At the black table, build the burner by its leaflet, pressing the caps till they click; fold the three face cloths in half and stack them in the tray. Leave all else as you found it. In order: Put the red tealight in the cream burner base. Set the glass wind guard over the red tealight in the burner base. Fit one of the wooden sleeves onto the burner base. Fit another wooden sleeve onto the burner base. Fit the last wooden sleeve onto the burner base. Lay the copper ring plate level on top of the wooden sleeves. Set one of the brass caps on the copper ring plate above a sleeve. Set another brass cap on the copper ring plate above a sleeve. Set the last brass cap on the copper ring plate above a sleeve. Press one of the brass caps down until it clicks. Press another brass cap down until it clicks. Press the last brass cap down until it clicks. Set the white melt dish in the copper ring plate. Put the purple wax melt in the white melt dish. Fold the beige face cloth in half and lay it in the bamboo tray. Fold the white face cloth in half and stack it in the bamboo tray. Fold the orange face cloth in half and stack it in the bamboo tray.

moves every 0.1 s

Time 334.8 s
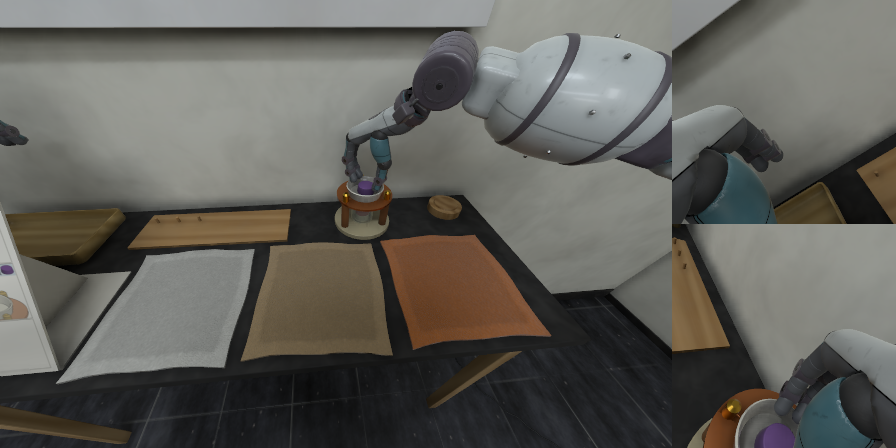C542 R519570368500600500430500572045t522522654i530586655m506589655e638535300 L352540336499600500509500400119t521513652i530370654m506370654e336564231 E495542

R500488500t500502500i500501500m500499500
R500487498t499505499
R501488497t499506499m500499499
R501491497
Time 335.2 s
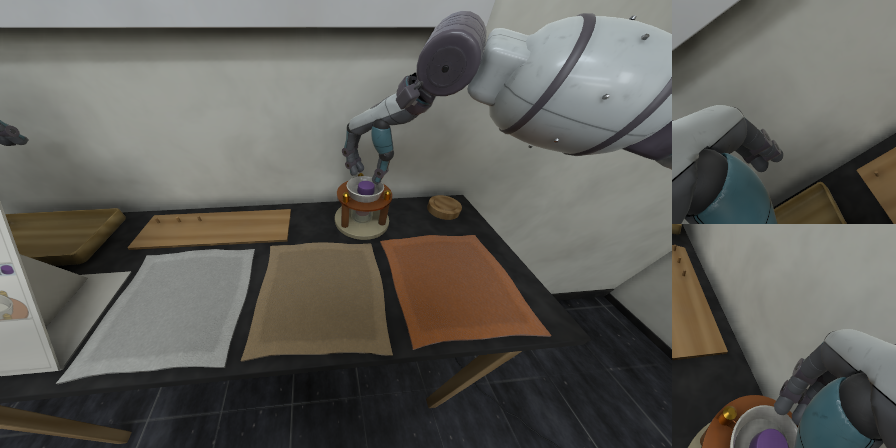C542 R519565368500600500430500572041t522526653i530587655m506588655e638533301 L352540336499600500509500400119t521513652i530370654m506370654e336564231 E495542

hold
hold
hold
hold
L500498500
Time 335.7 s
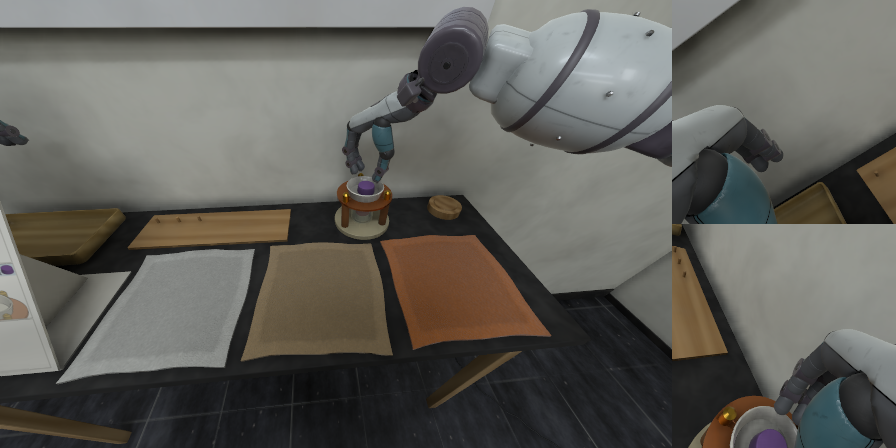C542 R519564367500600500430500572039t522528653i530587655m506588654e638533300 L352540336499600500509500400119t521513652i530370654m506370654e336564231 E495542

R500501500e501496499 L500495500e499494498
Re501494498 L500494500e499491497
Re501494498 L500492499e500490497
Re501495498 L500491499e500490498
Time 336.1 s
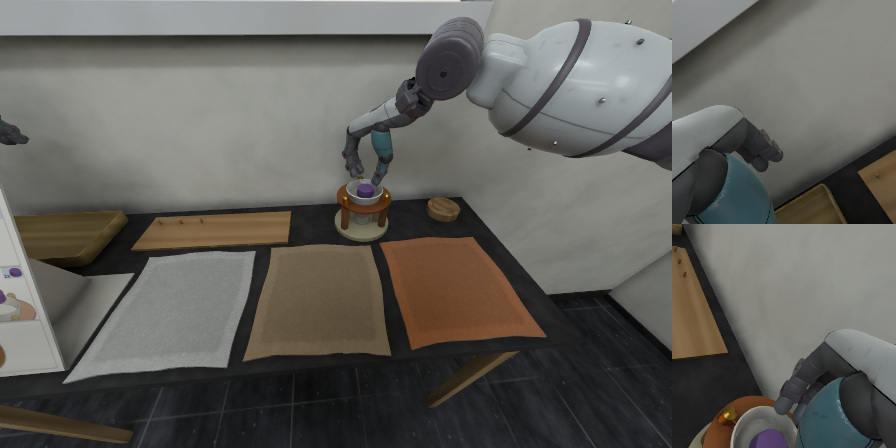C542 R519567368500600500430500572039t522528653i530587655m506588654e638533301 L352539336500600500509500400119t521513652i530370654m506370654e335563231 E495542

Re501494498 L500489500e500488498
Re501493498 L500488500e500487498
Re501491497 L500486500e500485498
R500501500e501491497 L500485500e500485499
